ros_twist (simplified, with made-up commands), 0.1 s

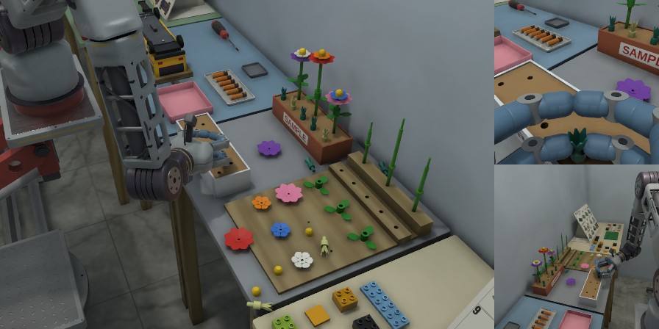R 576 -304 90, 67 66 -34, 70 -71 1, 0, tips 18 -8 130, 18 5 130, -18 12 131, -18 -11 131. Base. Camera 282 -1105 734, 33 69 -64, 90 -43 0

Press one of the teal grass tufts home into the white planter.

twist: {linear: {x: 0.002, y: 0.005, z: 0.000}, angular: {x: 0.00, y: 0.00, z: 0.00}}
gripper: {position: 0.000}
thumb: {thumb_x: 0.000, thumb_y: 0.000, thumb_z: 0.000}
index: {index_x: 0.000, index_y: 0.000, index_z: 0.000}
middle: {middle_x: 0.000, middle_y: 0.000, middle_z: 0.000}
ring: {ring_x: 0.000, ring_y: 0.000, ring_z: 0.000}
cmd_vel: {linear: {x: 0.000, y: 0.000}, angular: {z: 0.00}}
